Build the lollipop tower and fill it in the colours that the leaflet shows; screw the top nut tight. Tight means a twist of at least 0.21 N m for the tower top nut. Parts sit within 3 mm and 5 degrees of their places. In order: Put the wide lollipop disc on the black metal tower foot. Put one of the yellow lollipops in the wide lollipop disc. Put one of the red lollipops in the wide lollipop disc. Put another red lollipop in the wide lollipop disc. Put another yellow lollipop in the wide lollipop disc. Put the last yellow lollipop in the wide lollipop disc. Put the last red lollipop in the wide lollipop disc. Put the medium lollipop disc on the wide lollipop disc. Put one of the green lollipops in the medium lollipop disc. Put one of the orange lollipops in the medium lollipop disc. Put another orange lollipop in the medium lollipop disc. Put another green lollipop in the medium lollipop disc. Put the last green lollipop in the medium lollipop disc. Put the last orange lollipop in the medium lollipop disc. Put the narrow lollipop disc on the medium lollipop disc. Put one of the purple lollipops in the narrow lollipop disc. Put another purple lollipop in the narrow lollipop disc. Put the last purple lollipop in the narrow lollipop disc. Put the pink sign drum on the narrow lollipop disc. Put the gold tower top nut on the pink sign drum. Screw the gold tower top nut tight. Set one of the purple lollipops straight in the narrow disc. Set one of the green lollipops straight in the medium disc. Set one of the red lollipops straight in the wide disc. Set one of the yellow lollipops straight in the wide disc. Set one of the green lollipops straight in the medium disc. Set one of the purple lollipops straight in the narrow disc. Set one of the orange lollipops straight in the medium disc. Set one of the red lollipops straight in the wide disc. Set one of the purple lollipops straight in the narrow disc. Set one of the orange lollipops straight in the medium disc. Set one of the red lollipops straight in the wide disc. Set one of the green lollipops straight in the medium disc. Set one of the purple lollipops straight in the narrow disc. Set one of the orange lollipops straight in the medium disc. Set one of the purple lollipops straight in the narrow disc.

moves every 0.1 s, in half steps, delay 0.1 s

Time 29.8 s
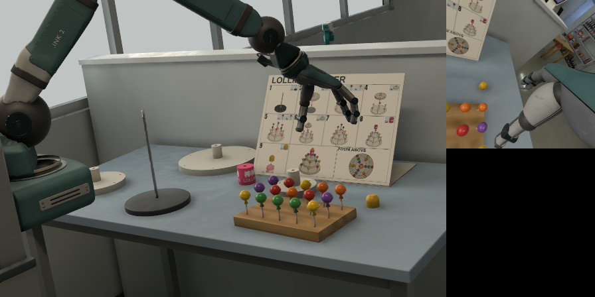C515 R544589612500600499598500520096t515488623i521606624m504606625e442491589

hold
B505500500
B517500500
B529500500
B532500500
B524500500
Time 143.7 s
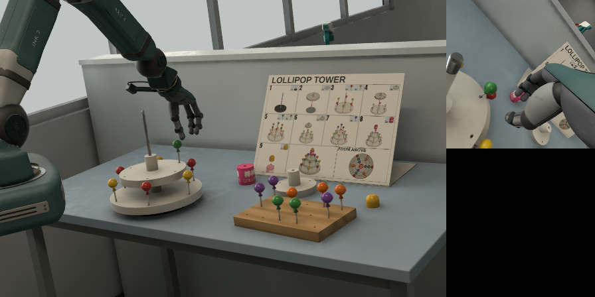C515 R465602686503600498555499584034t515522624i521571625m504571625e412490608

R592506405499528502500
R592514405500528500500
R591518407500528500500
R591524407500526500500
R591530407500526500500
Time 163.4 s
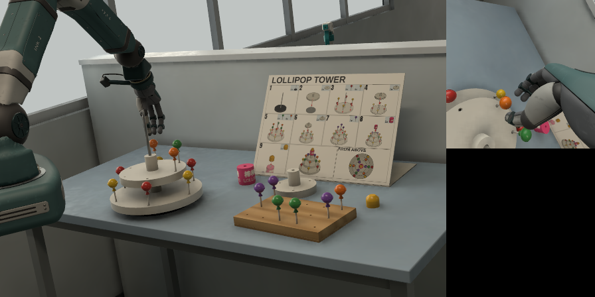C515 R438600707501598480527519595034t515522624i522571625m504571625e405496621

R571482445503518500500
R588492431504524498500
R596498425506528500500
R599500419506528500500
R600502417504528498500
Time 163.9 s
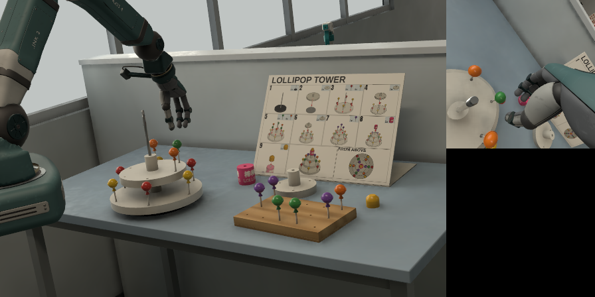C515 R458597691498599485546515588034t515522624i522571625m504571625e410491611

R597506415505528497500
R594512409505528497500
R589518405505528497500
R583522403504530498500
R579528399504530498500
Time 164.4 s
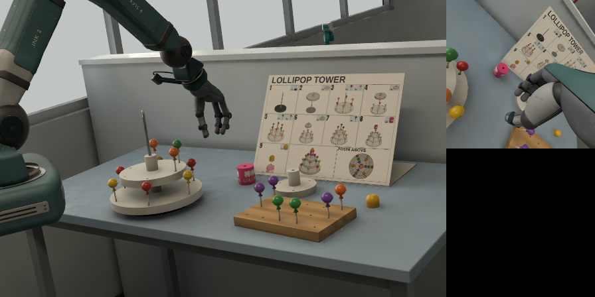C515 R482600668496599491568509573034t515522624i522571625m504571625e417489602

R574534395505528497500
R569538396504528495500
R563540393504526495500
R560542393504526495500
R558544392504528495500
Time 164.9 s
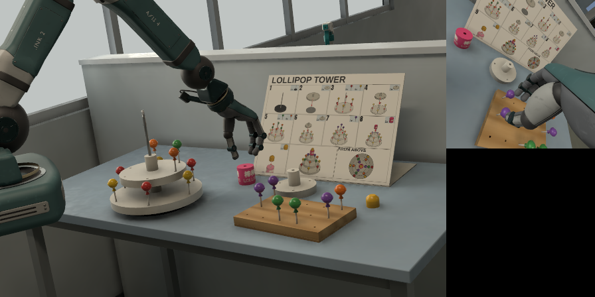C515 R499609641497600496585504553034t515522624i522571625m504571625e426490595

R556546392504528495500
R551542404503524497500
R542532420503520497500
R530532444501514496500
R515540468500506497500
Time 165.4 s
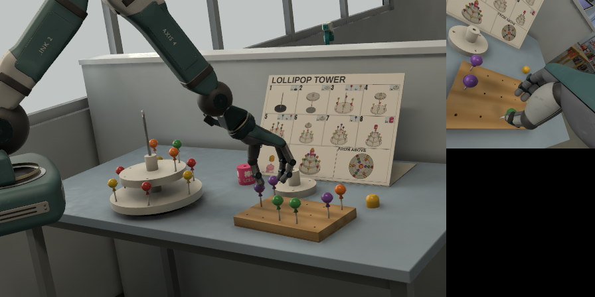C515 R512619618500600500594500533034t515522624i522571625m504571625e436495588

R507544485
R504540493
R500528497
R500512500
R500504500
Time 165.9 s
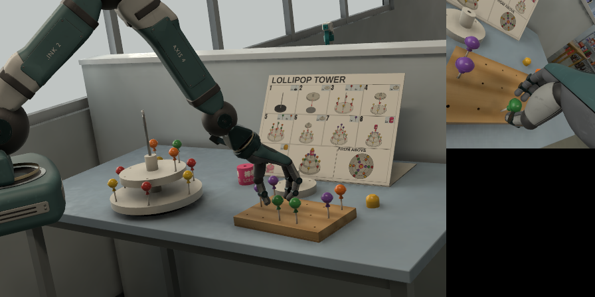C515 R513629615500600500595500532034t515522624i522571625m504571625e443501588

hold
hold
Rt500506500i499496500m500495500
hold
Ri500496500
Rt500505500i500495500m500495500
